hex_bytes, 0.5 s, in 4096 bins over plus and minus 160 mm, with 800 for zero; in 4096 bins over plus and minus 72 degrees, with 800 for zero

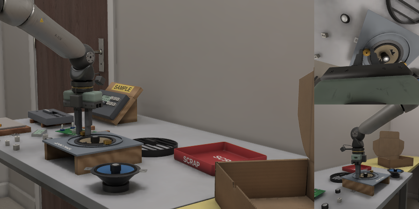R -222 331 1545, 0 100 0, 90 0 -44, 21. Camera 408, 0 16 99, 100 0 0

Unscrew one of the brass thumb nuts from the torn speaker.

8007FF8007FE801279FFF
